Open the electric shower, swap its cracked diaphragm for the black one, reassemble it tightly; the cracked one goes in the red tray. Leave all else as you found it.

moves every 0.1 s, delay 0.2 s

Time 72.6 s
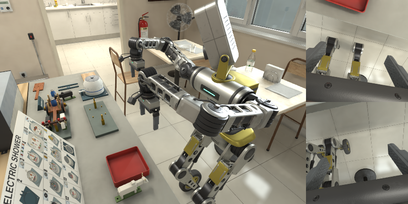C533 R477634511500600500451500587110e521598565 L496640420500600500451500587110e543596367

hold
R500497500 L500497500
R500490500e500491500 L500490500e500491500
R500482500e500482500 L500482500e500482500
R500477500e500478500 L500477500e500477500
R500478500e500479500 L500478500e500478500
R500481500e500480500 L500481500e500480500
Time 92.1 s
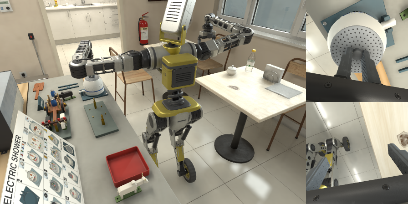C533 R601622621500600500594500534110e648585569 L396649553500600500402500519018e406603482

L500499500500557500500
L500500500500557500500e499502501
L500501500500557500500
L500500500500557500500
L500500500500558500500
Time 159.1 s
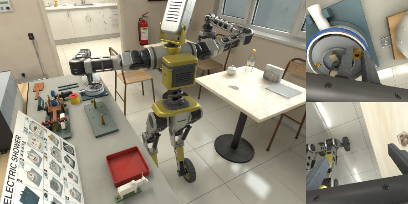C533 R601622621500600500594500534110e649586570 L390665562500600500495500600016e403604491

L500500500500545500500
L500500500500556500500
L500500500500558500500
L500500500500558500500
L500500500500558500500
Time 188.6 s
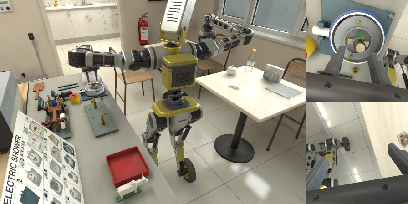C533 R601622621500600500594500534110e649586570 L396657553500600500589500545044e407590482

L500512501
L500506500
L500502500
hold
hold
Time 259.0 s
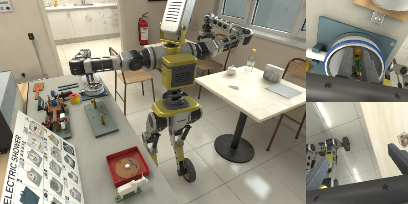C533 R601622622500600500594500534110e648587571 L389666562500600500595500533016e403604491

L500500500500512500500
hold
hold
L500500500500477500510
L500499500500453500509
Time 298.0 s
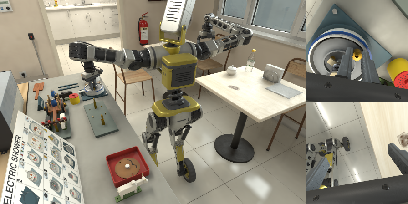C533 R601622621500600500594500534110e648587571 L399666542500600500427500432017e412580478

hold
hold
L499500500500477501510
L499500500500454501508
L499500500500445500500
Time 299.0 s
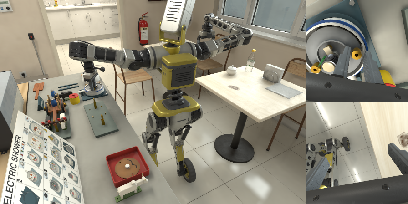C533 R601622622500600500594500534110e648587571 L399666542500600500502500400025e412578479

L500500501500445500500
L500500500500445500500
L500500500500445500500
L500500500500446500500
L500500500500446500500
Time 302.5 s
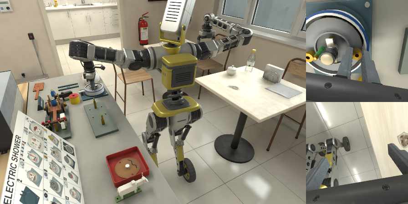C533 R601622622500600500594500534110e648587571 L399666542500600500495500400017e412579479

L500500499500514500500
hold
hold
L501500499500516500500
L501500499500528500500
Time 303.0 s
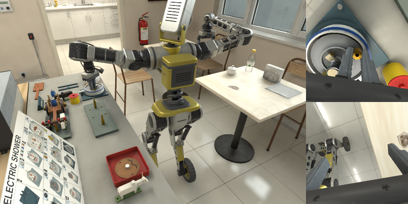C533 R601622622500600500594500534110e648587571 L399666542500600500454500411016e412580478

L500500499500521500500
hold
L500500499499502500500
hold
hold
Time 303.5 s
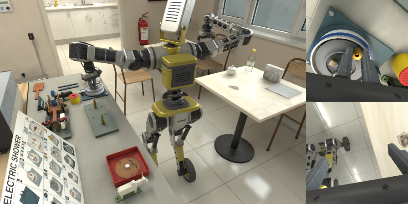C533 R601622622500600500594500534110e648587571 L399666542500600500433501426017e412580478

L500500499500515500500
L500500499500527500500
L500500499500521500500
hold
hold
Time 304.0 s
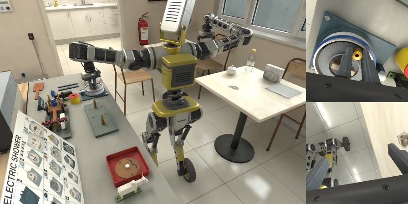C533 R601622622500600500594500534110e648587571 L399666542500600500417500444017e412580478

hold
L499500500500500501511
hold
hold
hold
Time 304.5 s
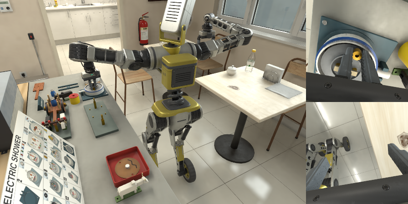C533 R601622621500600500594500534110e648587571 L399666542500600500415500447027e412580478

L501494500
L501484500
L499475499500499500500
L496469497500496499500
L486472490500485499540e511486494
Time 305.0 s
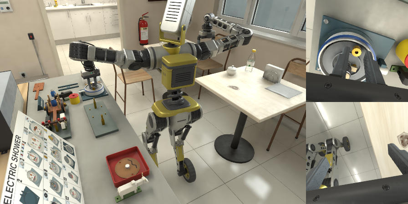C533 R601622622500600500594500534110e648587571 L399660542499600500416500446027e414578476

L471481480500469500540
L462491472500457500540
L458497469500452500521
L458504469500452500500
L461511471499454500500
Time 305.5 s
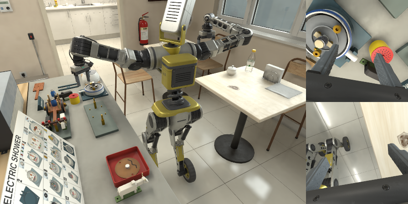C533 R601622621500600500594500534110e648587571 L383651531500600500461500408078e419572473

L471517478499466500500
L484520488500482501500
L495516496500494501500e496502504
L499507499
hold
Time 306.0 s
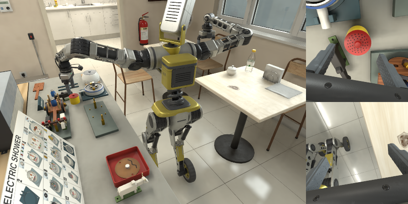C533 R601622621500600500594500534110e648587571 L370658522500600500511500401078e417574475

hold
L502508501
L503518501
L503527501
L502530501
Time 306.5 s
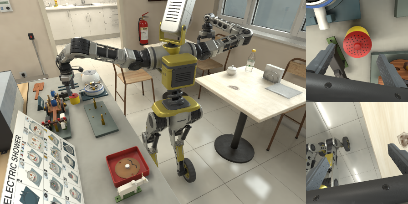C533 R601622622500600500594500534110e648587571 L370663522500600500511500401078e415575476

L501525501
L500516500
L500507500
L500502499
hold
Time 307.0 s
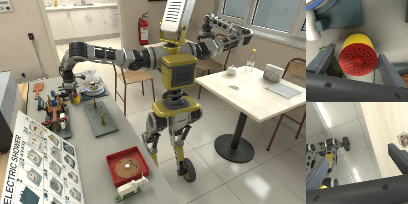C533 R601622622500600500594500534110e648587571 L371673523500600500511500401078e412580478

hold
L500500500500500500476
hold
hold
hold
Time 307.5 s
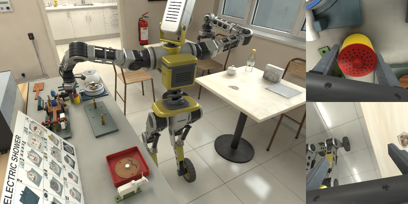C533 R601622622500600500594500534110e648587571 L371674522500600500511500401059e412580478

hold
L500500500500500500494
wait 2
L500493500
L500485500
L500473500
L501464502
L506461507
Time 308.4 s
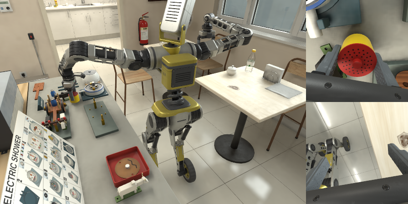C533 R601622622500600500594500534110e648587571 L371667522500600500511500401059e414577477

L512463515e509485499
L519472525e504488504
L526482533e499493507
L529491538
L530497539
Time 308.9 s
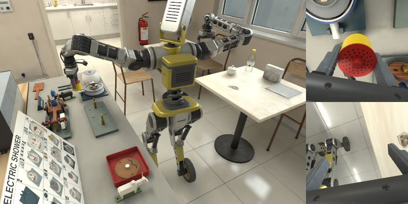C533 R601622621500600500594500534110e648587571 L378651530500600500511500401059e418571476

L529500538
L527501534
L520500527
L514500518
L507500509e497501505
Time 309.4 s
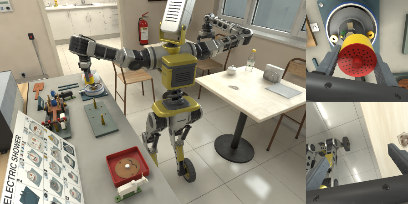C533 R601622622500600500594500534110e648587571 L394650550500600500511500401059e412575483

hold
hold
hold
L499506500
L499512501
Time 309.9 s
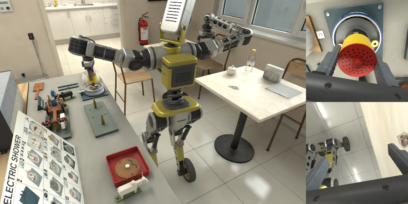C533 R601622621500600500594500534110e648587571 L396650552500600500511500401059e411575485

L500518501
L500520500
L500517500
L500511500
L500505500
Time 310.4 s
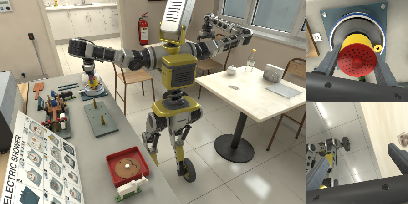C533 R601622622500600500594500534110e648587571 L396658553500600500511500401059e409579486

hold
L500500500
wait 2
L500501500
L500502500
L500503500
L500504500
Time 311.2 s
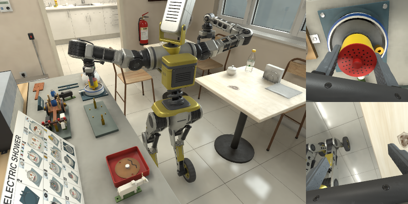C533 R601622622500600500594500534110e648587571 L396660553500600500511500401059e408579486

L500504500
L500504500
hold
L500501500
hold
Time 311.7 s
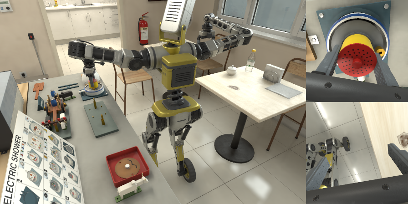C533 R601622622500600500594500534110e648587571 L396662553500600500511500401059e408580487

hold
L500500500500500500519
hold
hold
hold
L500495500
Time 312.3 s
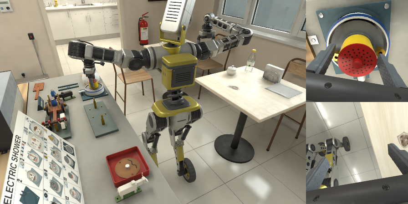C533 R601622622500600500594500534110e648587571 L396662553500600500511500401078e408580487

L500484500
L500474500
L499468502
L495471511e499497506
L488479524e489509517
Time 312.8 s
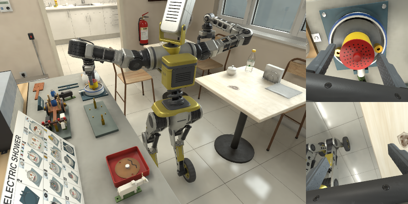C533 R601622621500600500594500534110e648587571 L396654553500600500511500401078e410577485

L484488532500500500472e484515526
L483494531e489502531
L485497529500499500500e497484535
L485497531e500479539
L482499538e499486546
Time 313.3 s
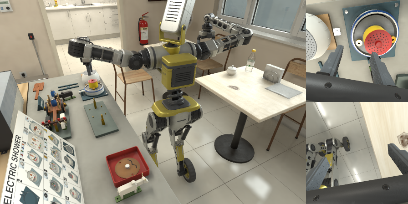C533 R601622622500600500594500534110e648587571 L390646565500600500511500401050e406579495

L478500545e499494553
L477502547
L479502544
L483502534
L488503522
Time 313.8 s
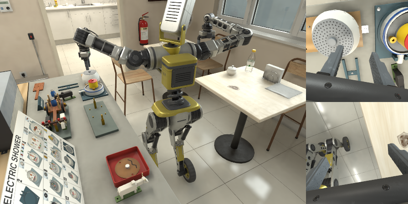C533 R601622622500600500594500534110e648588571 L380646589500600499512499401050e407574527

L494502510
L498500503
hold
hold
L500500500500501500500
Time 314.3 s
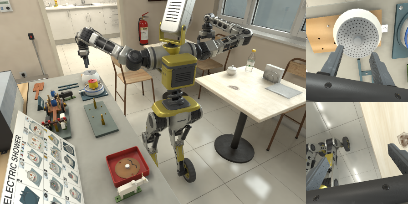C533 R601622622500600500594500534110e648588571 L376646597500600500512500401050e409576535

hold
L500500499500500500500
hold
L500502500500500500486
L502507501
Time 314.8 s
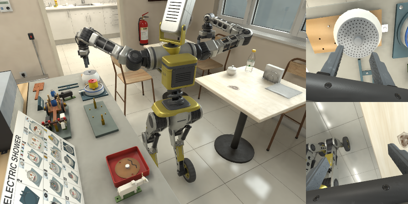C533 R601622622500600500594500534110e648588571 L376646597500600500511500401050e409576535

L504514501
L504521500
L503525500
L502521500
L501514500
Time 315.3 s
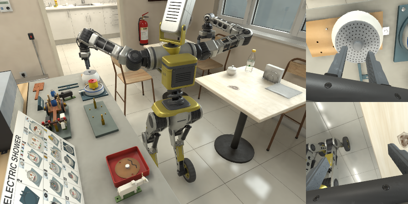C533 R601622621500600500594500534110e648588571 L378653598500600500511500401036e408579536

L500506500
hold
L500500500
hold
L500500500500500500464
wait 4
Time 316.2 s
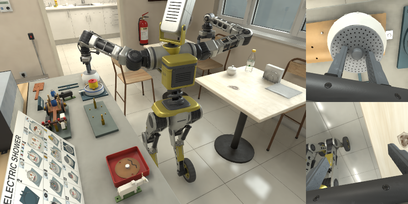C533 R601622622500600500594500534110e648588571 L378659598500600500511500401036e407580536

hold
hold
hold
L500493500
L500484500500497500500
L501473498500485500500
